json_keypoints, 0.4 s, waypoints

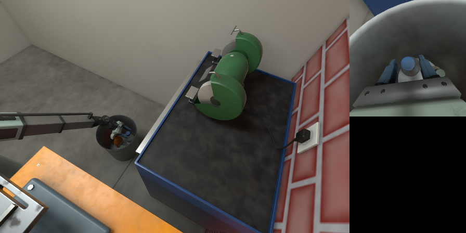R 656 -329 262, 25 -60 -76, -93 -38 0, 58. Camera 268 -871 1488, 49 20 -85, 46 -89 6
{"arm": {"points": [626.3, -257.8, 354.0, 691.9, -314.5, 262.2, 619.7, -344.1, 262.1]}}

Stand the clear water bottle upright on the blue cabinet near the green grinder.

{"arm": {"points": [626.4, -258.1, 354.0, 673.4, -322.2, 262.0, 638.2, -336.6, 262.0]}}
